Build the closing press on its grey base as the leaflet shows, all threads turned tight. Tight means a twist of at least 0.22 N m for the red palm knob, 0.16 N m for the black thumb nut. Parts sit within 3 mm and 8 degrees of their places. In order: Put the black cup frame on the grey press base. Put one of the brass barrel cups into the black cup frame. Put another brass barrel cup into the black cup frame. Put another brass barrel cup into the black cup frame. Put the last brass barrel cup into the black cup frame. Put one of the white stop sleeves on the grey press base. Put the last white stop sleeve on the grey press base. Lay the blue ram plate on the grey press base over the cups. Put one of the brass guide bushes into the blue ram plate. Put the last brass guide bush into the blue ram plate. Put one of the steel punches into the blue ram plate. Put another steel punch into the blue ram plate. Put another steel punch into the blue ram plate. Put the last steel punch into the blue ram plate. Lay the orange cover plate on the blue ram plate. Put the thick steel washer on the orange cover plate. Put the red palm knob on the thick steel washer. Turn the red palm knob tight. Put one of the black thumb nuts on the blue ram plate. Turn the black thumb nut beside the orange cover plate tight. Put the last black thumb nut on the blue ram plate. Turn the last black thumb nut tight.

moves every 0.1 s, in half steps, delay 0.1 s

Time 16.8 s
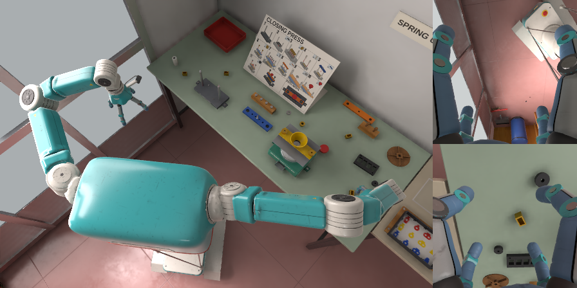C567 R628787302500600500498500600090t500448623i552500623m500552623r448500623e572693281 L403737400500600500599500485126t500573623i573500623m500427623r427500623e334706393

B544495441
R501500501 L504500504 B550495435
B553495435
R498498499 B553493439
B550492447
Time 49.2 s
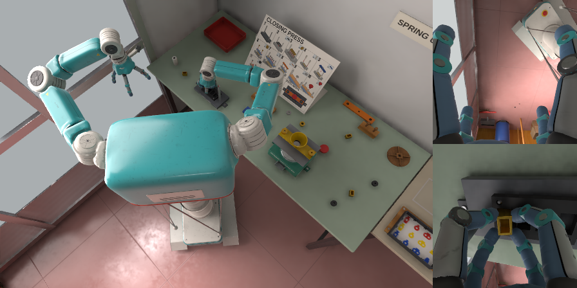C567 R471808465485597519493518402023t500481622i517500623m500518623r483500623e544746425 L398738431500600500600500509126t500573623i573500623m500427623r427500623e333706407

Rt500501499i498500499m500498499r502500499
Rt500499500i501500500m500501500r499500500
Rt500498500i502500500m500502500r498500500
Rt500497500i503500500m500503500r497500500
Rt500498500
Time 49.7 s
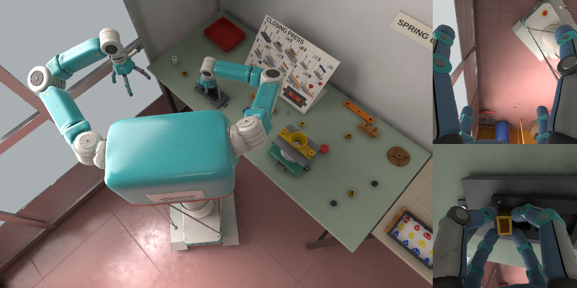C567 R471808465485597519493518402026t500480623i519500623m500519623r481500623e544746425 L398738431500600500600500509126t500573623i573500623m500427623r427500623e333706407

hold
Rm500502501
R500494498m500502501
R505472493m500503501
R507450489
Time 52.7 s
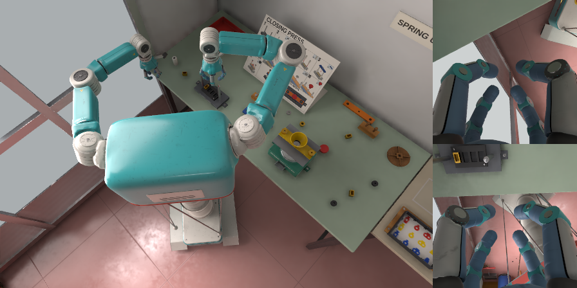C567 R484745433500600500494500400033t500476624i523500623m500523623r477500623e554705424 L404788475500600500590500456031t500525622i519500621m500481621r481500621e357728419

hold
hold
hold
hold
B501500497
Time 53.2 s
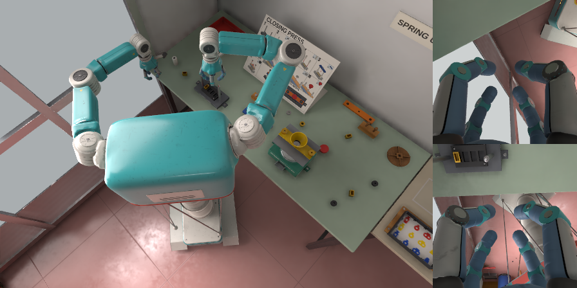C567 R484745433500600500494500400033t500476624i523500623m500523623r477500623e554705424 L404787474500600500590500456034t500524623i523500623m500477623r477500623e356728419

Li501500500m500499500r499500500 B503500486
B506500468
R504498498 L504498500500502500500 B510499451
L506498500 B513497441
B514495439
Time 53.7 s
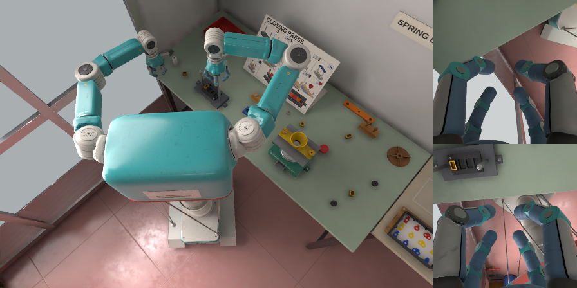C567 R490745431500600500486500401033t500476624i523500623m500523623r477500623e560705417 L414787480500600501586500448036t500525623i524500623m500476623r476500623e363728429

B513493446
B511491462
B507488481
L496498501 B503487496
R495496497 L493494497
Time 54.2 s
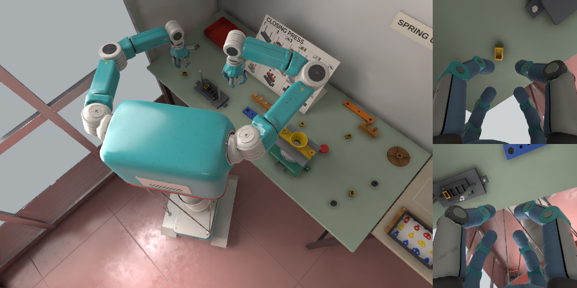C567 R506746429499600500467500406033t500476624i523500623m500523623r477500623e571705400 L441787491500600500573500432036t500525623i525500623m500475623r475500623e380728451

L497494494
R500498498
hold
hold
L495536507500508500500 B500500500
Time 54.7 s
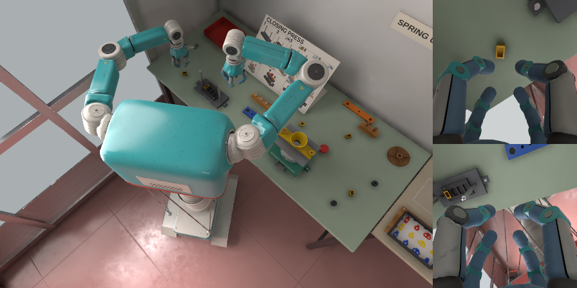C567 R505745429500600500467500406033t500476624i523500623m500523623r477500623e571705401 L440787492500600500574500432036t500525623i525500623m500475623r475500623e379728451

L492574513500514500500
L492588511
L494574503500504500500
L500542498
hold
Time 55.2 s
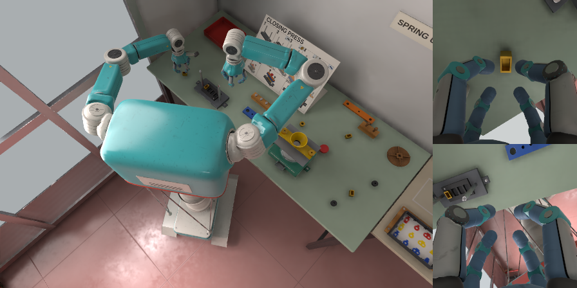C567 R505745429500600500467500406033t500476624i523500623m500523623r477500623e571705402 L438804494500600500569500428036t500525623i525500623m500475623r475500623e382736450

L500498500
hold
L500498498
L500506498
L502516500
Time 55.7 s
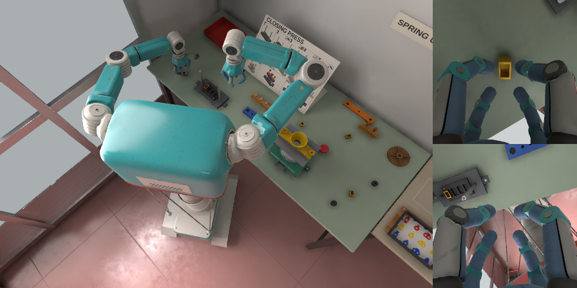C567 R505745429500600500467500405033t500476624i523500623m500523623r477500623e571705402 L438806494500600500569500428036t500525623i525500623m500475623r475500623e383737450

L502522500
L502520498500498500500
L500512498
hold
hold
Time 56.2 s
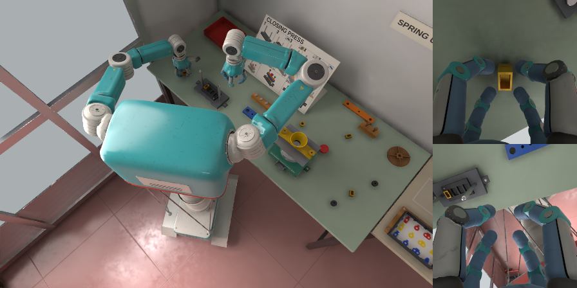C567 R505745429500600500467500405033t500476624i523500623m500523623r477500623e571705402 L439811494500600500570500428036t500525623i525500623m500475623r475500623e385740449

hold
Lt500495500i495500500m500505500r505500500
hold
Lt500495500i495500500m500505500r505500500
Lt500495500i494500500m500506500r506500500
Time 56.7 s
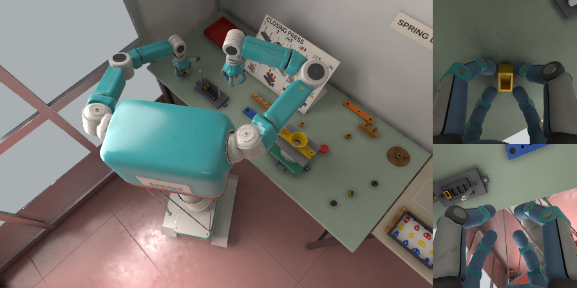C567 R505745429500600500467500406033t500476624i523500623m500523623r477500623e571705402 L439811494500600500570500428030t500521623i522500623m500478623r478500623e385740449

Lt500495500i494500500m500505500r505500500
L498496498t500499499i498500499m500502499r502500499
Lt500497498i494500497m500506497r506500497
Lt500494497i490500495m500509495r510500495
L500492498i491500496r509500496
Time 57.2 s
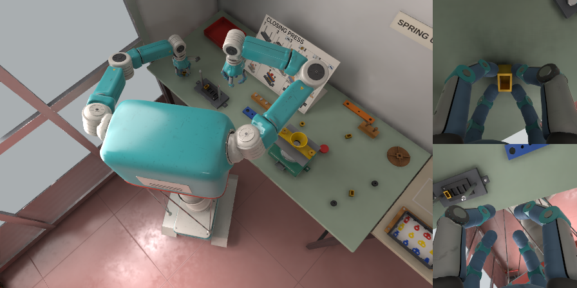C567 R505745429500600500467500406033t500476624i523500623m500523623r477500623e571705401 L439811494500600500569500428024t500519623i519500624m500481623r481500623e385740449

L500482498
L500466500m500507497
L500450500
L500452498
L500474498
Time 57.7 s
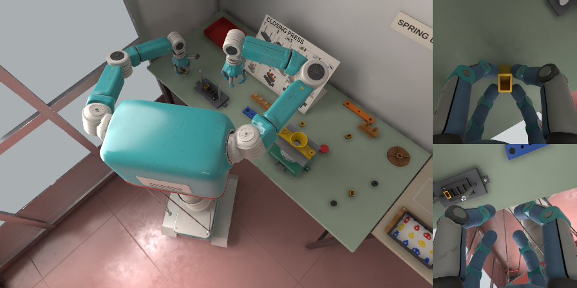C567 R506745429500600500467500406033t500476624i523500623m500523623r477500623e571705401 L439805494500600500570500428022t500518623i518500623m500482623r482500623e383737450

L498492498
hold
hold
L517456483500486500500
L533416468500470500500
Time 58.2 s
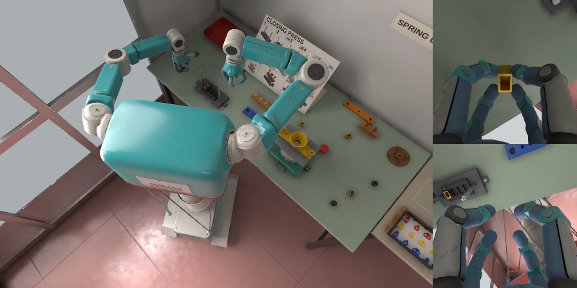C567 R506745429500600500467500406033t500476624i523500623m500523623r477500623e571705401 L439802494500600500569500428022t500518623i518500623m500482623r482500623e382735450

L541398463502464500500
L540402461500464500500
L544414458498466500500
L549428453500466500500
L558446444500464500500
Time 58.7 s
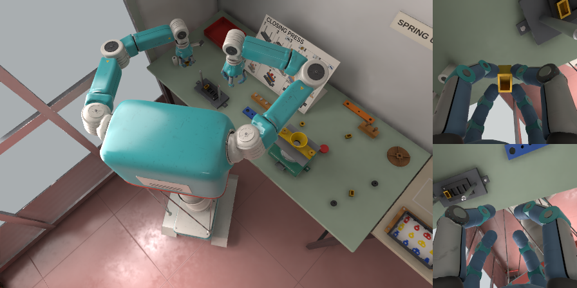C567 R505745429500600500467500406033t500476624i523500623m500523623r477500623e571705401 L449779485500600500588500452022t500518623i518500623m500482623r482500623e385724452

L565462437500464500500
L572480431498464500500
L577494429498466498500
L572510433498468498500
L561524441495472495500
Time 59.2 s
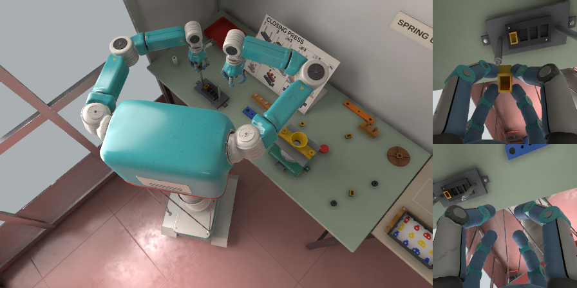C567 R506745429500600500467500406033t500476624i523500623m500523623r477500623e571705401 L467771468500600499598500483022t500518623i518500623m500482623r482500623e397720450

L542542461484482486500
L523558478476492478500
L512568488478498477500
L508568489485500484500
L510562486492502491500
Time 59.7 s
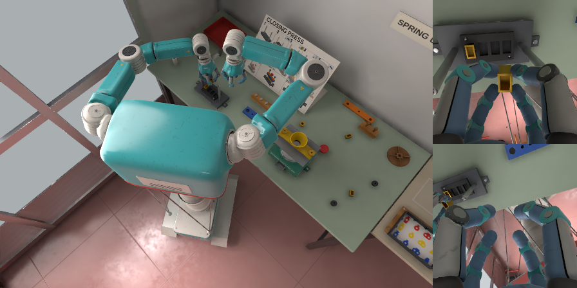C567 R505745429500600500467500406033t500476624i523500623m500523623r477500623e571705401 L478784459514598486599486498022t500518623i518500623m500482623r482500623e400731448

L512560486
L510560488500500500500
L510554488
L505534491
L501510496
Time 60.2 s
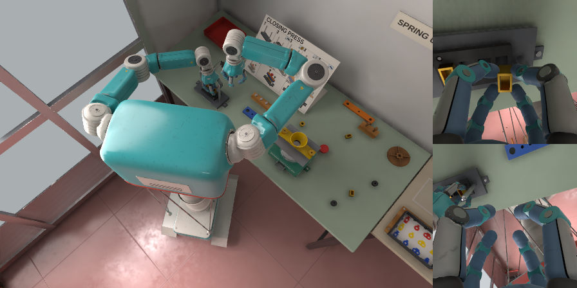C567 R506745429500600500467500406033t500476624i523500623m500523623r477500623e571705401 L481801456517597482598482498022t500518623i518500623m500482623r482500623e403741445

hold
hold
L498502500500496500500
L498506502500494498500
L498506500
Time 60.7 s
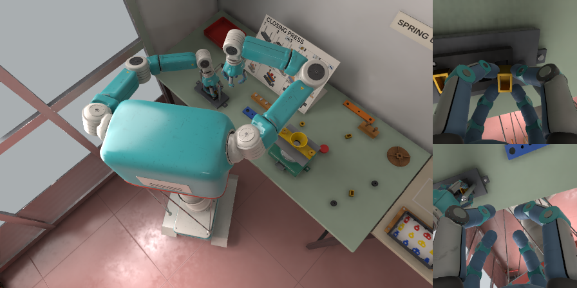C567 R506745429500600500467500406033t500476624i523500623m500523623r477500623e571705401 L481804455517597482598482499022t500518623i518500623m500482623r482500623e403742445

hold
hold
hold
L500496500500500498500t500494497i492501496r508501496
L500496498499498496500i492501496r508501496
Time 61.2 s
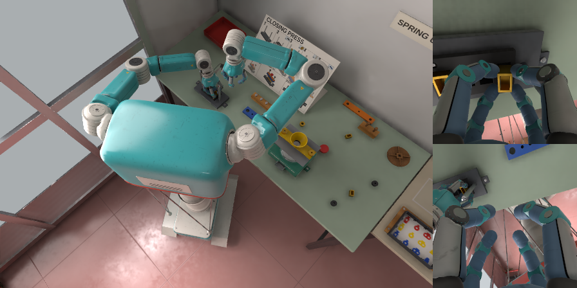C567 R506745429500600500467500406033t500476624i523500623m500523623r477500623e571705401 L481805456518597482598482500022t500518623i518500623m500482623r482500623e402743445

L500498498i492501497m499506498r508501497
L500500498i492501497m499506498r508501497
L502504498
L500508498
hold
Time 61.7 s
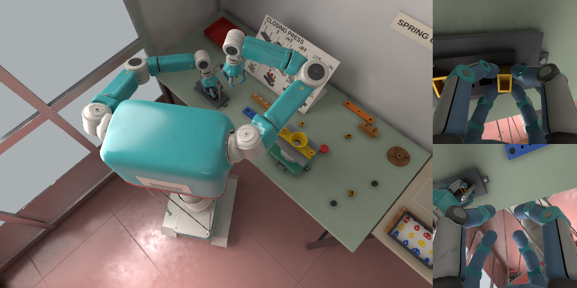C567 R506745429500600500467500406033t500476624i523500623m500523623r477500623e571705401 L481805456520596482598480501022t500518622i518500623m500482623r482500623e401744445

L500500498
hold
L500498498
Lt500496498i494501497m499505498r506501497
Lt500499499i498500499m500502499r502500499
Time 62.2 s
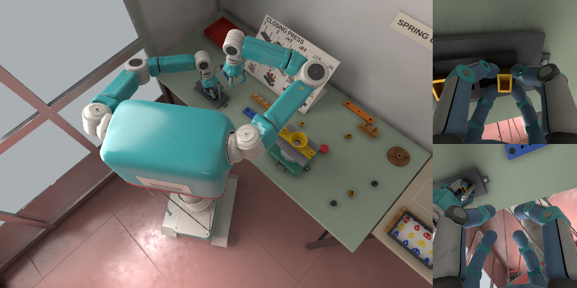C567 R506745429500600500467500406033t500476624i523500623m500523623r477500623e571705401 L481806456520596482598480501022t500518622i518500623m500482623r482500623e402744445

Lt500501500i501500500m500499500r499500500
Lt500502500i502500500m500498500r498500500
Lt500503500i503500500m500496500r497500500
Li503500500
Lr498500500
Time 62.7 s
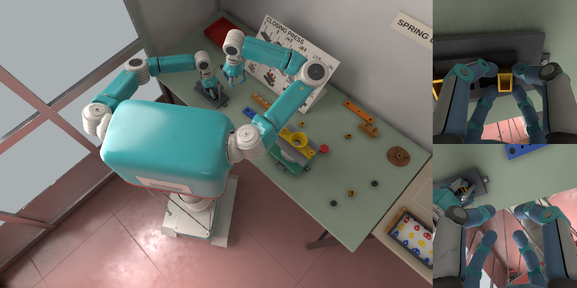C567 R506745429500600500467500406033t500476624i523500623m500523623r477500623e571705401 L481806456520596482598480501026t500521623i520500623m500481623r480500623e402744445

Lm500497501
L498494498m500497501
L494472503
L491452508502500500500
L493460505i501500500r499500500
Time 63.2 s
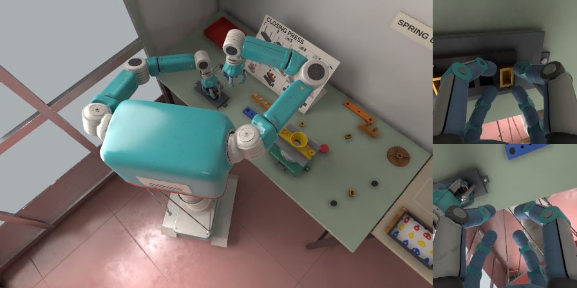C567 R506745429500600500467500406033t500476624i523500623m500523623r477500623e571705401 L481804456520596482598480501031t500522623i522500623m500477623r478500623e401743445

Lt500501500
L500496498
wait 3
L500498498
L500500498
hold
hold
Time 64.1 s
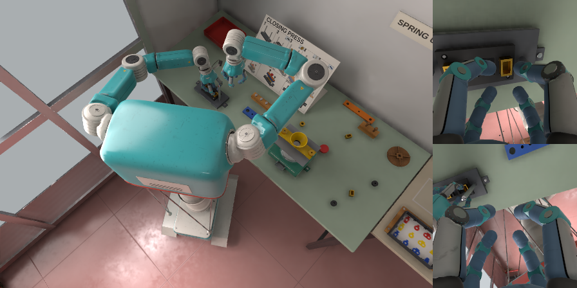C567 R506745429500600500467500406033t500476624i523500623m500523623r477500623e571705401 L480800457520596483598480501033t500523623i523500623m500477623r477500623e400741446

hold
R540516497500516500500t500499500i502500500m500502500r498500500 L491454506500500502500e493484507
R583536497500530500500 L484414513505500505500
R603546495500538500500 L486402514515500516500
R601546496500538500500 L487414510520500525500
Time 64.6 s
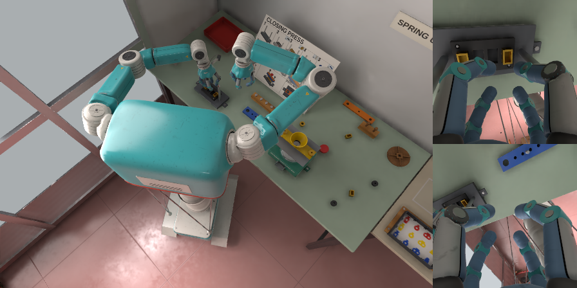C567 R517751429500600500454500411035t500476624i524500623m500524623r476500623e577708395 L478789459517597485599483501033t500523623i523500623m500477623r477500623e398737448

R599546496500536500500 L479424506522500525500
R599544496500536500500 L465430498518500521500
R596542494502538500500 L439436486510500513500
R596540490502538500500 L417440477
R594536482500536500500e522488425 L406446473
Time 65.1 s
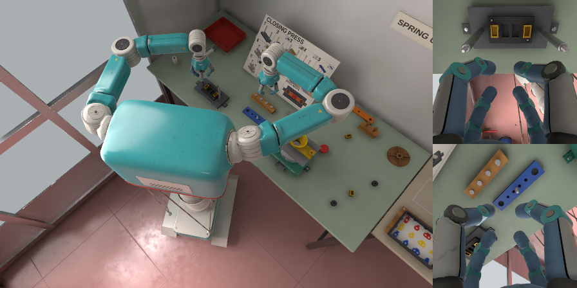C567 R546765428499600500424500435036t500476624i525500623m500525623r475500623e591712370 L464768458500600500600500499033t500523623i523500623m500477623r477500623e392719451

R591530473500536500500 L406446471
R587524461500538500500 L406446471
R583518452500538500500 L406446471
R582510442500536498500 L406448471
R578506432500536498500 L406448471
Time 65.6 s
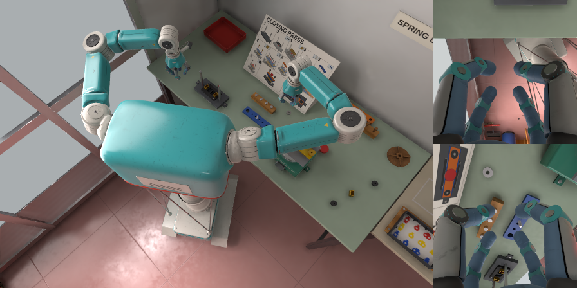C567 R568771419499600500408499462036t500476624i525500623m500525623r475500623e594707354 L441756451500600500600500499033t500523623i523500623m500477623r477500623e372713451

R575502425500536500500 L406446471
R574498421500536500500 L412448472
R574498417500536500500 L446468480
R574502417500538500500 L483488493
R572508417500538500500 L500498500
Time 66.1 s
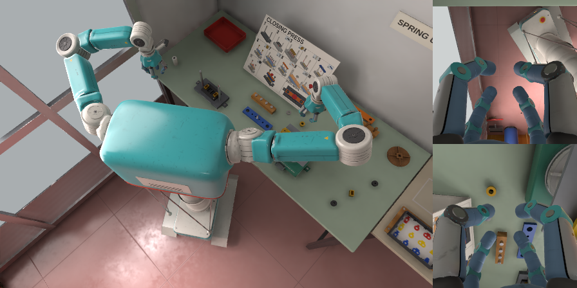C567 R588772398500600500400500495036t500476624i525500623m500525623r475500623e589694332 L422745445500600500600500499033t500523623i523500623m500477623r477500623e351707445

R565512416500536500500
R559514413500536500500
R556520412500538500500e476478465
R552528410498536500500
R550532411500536500500
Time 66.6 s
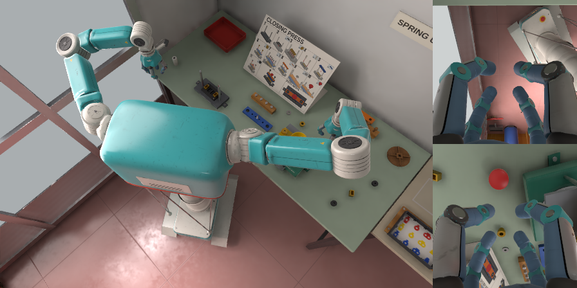C567 R606778372499600500406499533036t500476624i525500623m500525623r475500623e580684318 L422745445500600500600500499033t500523623i523500623m500477623r477500623e351707445

R548534407500538500500
R543536406500536500500
R544538408500536500500
R544538408498536500500
R544538408498538500500
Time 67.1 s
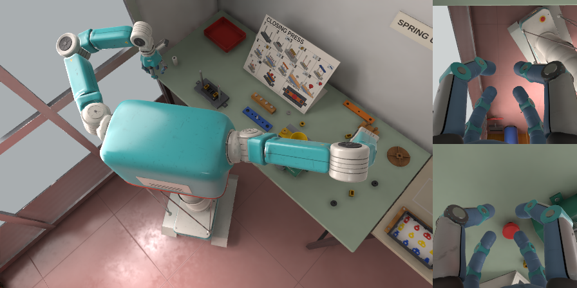C567 R617787350500600501420499560036t500476624i525500623m500525623r475500623e578682315 L422745445500600500600500499033t500523623i523500623m500477623r477500623e351707445

R544540408500538500500
R544540408500536498500
R540540412500534498500
R530554436500526500500
R517564465500514500500
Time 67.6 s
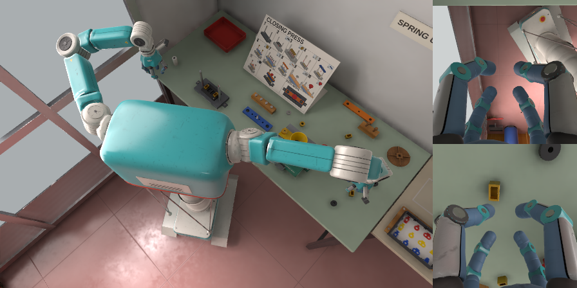C567 R628798326500600500444500583036t500476624i525500623m500525623r475500623e582688316 L422745445500600500600500499033t500523623i523500623m500477623r477500623e351707445

R508544487
hold
hold
hold
R502510500500502500500
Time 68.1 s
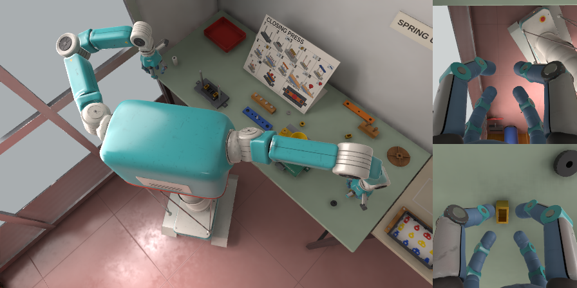C567 R630806323500600500447500585036t500476624i525500623m500525623r475500623e586695320 L422745445500600500600500499033t500523623i523500623m500477623r477500623e351707445

R504520499
R504524499
R502520500
R500510498
R500502498
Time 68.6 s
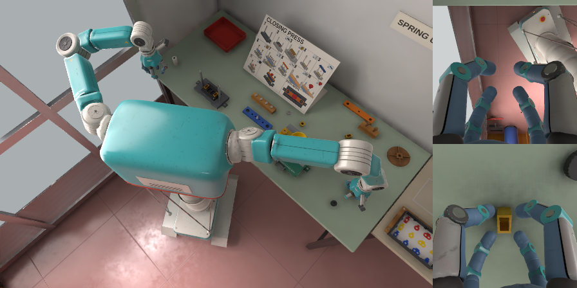C567 R631811323500600500448500585036t500476624i525500623m500525623r475500623e589698323 L422745445500600500600500499033t500523623i523500623m500477623r477500623e351707445

hold
hold
R500498502
Rt500505500i496500500m500495500r504500500
Rt500506500
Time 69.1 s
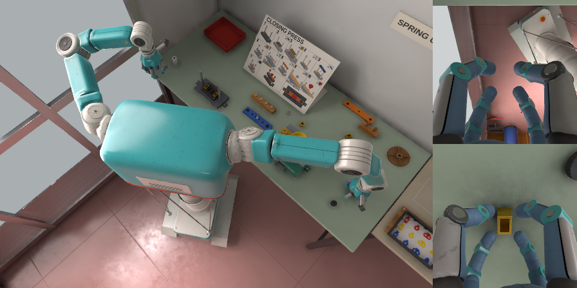C567 R631811323500600500448500585036t500476624i525500623m500525623r475500623e589699324 L422745445500600500600500499033t500523623i523500623m500477623r477500623e351707445

R500498500t500506500i495500500m500495500r505500500
Rt500506500i495500500m500494500r505500500
Rt500506500i495500500m500495500r505500500
Rt500501499i501500500m500494500r505500500
Rt500504498i495500498m500495498r504500498
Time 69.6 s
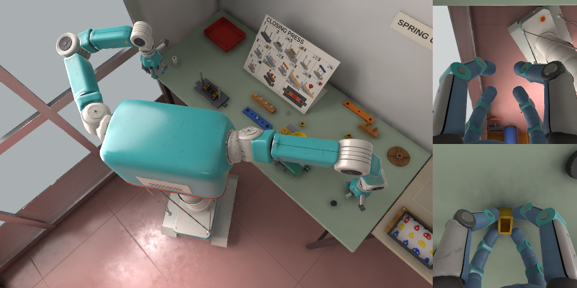C567 R631811323500600500448500585022t500483624i520500624m500519624r481500624e589699324 L422745445500600500600500499033t500523623i523500623m500477623r477500623e351707445

Rt500507496i490500496m500491495r508500496
Ri490500496
R498490500
R500476500
R500458498
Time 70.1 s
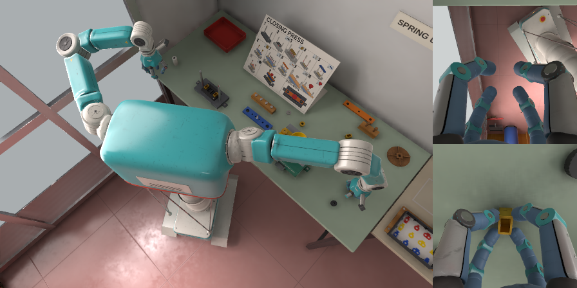C567 R631810323500600500448500585020t500484623i519500623m500517623r482500623e589698323 L422745445500600500600500499033t500523623i523500623m500477623r477500623e351707445

R499448496
R500462498
R500484500
hold
hold
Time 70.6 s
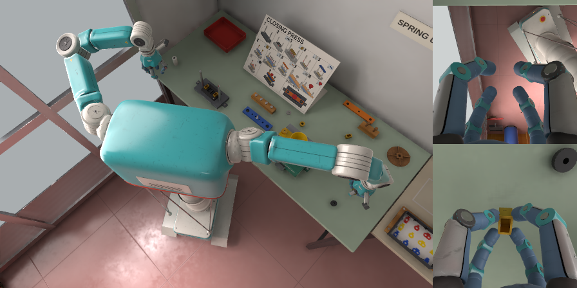C567 R631802323500600500448500585020t500484623i519500623m500517623r482500623e585693318 L422745445500600500600500499033t500523623i523500623m500477623r477500623e351707445

R500452498500488500500
R500406498500472500500
R498388498500466500500
R493396505500466500500
R489414520500468500500
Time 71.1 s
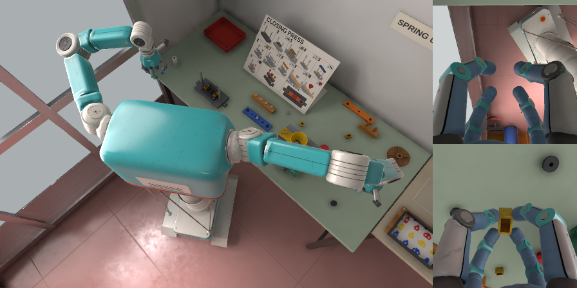C567 R630784323500600500433500574020t500484623i519500623m500517623r482500623e578686311 L422745445500600500600500499033t500523623i523500623m500477623r477500623e351707445

R483430535500466500500
R472450553500466500500
R465466569500466500500
R459482584500468500500
R455492595500468500500
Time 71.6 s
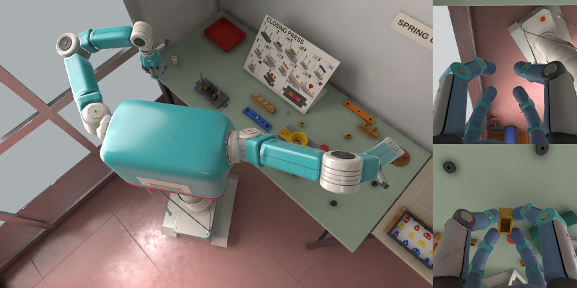C567 R624770337501600500413501549020t500484623i519500623m500517623r482500623e570678307 L422745445500600500600500499033t500523623i523500623m500477623r477500623e351707445

R451498599500466502500
R451498597502466502500
R451498597502468500500
R451498595500468500500
R451498595500466500500
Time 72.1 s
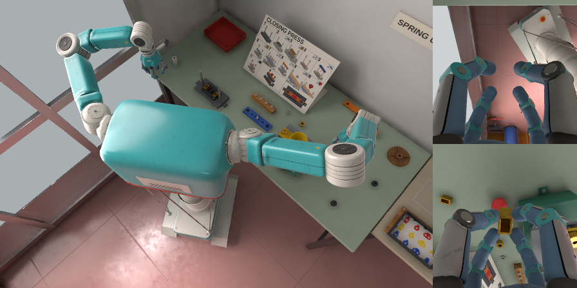C567 R611770363500600500402500521020t500484623i519500623m500517623r482500623e574679312 L422745445500600500600500499033t500523623i523500623m500477623r477500623e351707445

R449498596502466500500
R444496592502468500500
R439496587500468500500
R437496583500466500500i491499496m501493497r508499496
R432498580500466500500
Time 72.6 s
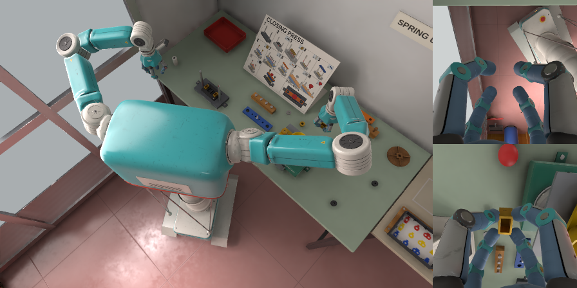C567 R596770388500600500401500490020t500484623i519500623m500517623r482500623e583686322 L422745445500600500600500499033t500523623i523500623m500477623r477500623e351707445

R427498577502468500500
R421496574502468500500
R419496572500466500500
R418498570500466500500
R418498570500468500500
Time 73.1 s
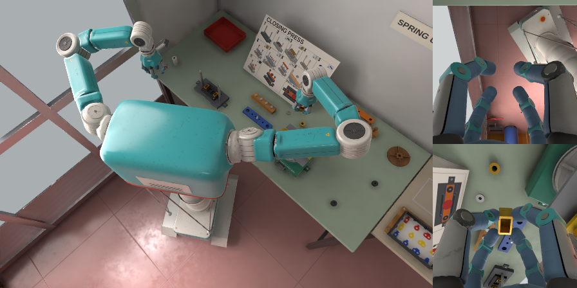C567 R576770409500600500409500459020t500484623i519500623m500517623r482500622e592699338 L422745445500600500600500499033t500523623i523500623m500477623r477500623e351707445

R416496568500468500500
R416496567500466500500
R413498563502466500500i491499496m501493497r507499497
R410498557502466500500e478534599
R407498554500468500500
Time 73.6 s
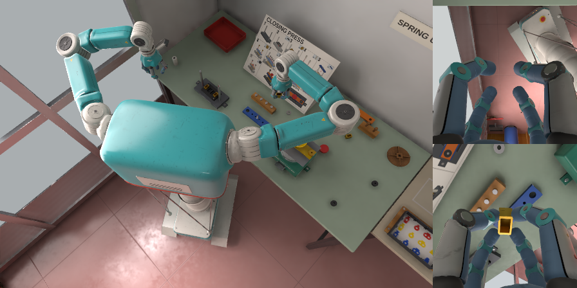C567 R553770428500600500426501433020t500484623i519500623m500517623r482500622e593714364 L422745445500600500600500499033t500523623i523500623m500477623r477500623e351707445

R405498550500468500500
R404498546500466500500
R401498540500466502500
R399498539502468502500
R399500537502468500500
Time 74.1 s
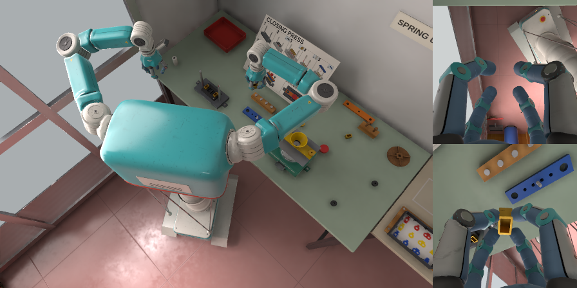C567 R527770441500600500450500414020t500484623i519500623m500517623r482500622e582721390 L422745445500600500600500499033t500523623i523500623m500477623r477500623e351707445

R397500537500466500500
R397498537500466500500
R399498537500466500500
R399498537502468500500
R399500537502468500500e411492553
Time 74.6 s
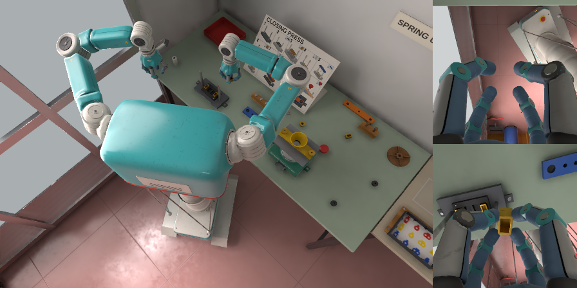C567 R499771451500600500479500402020t500484623i519500623m500517623r482500622e562724410 L422745445500600500600500499033t500523623i523500623m500477623r477500623e351707445

R400504535500466500500e410494545
R408510533498468500500
R433534525490480491500
R459558519483490483500
R479572509483498483500
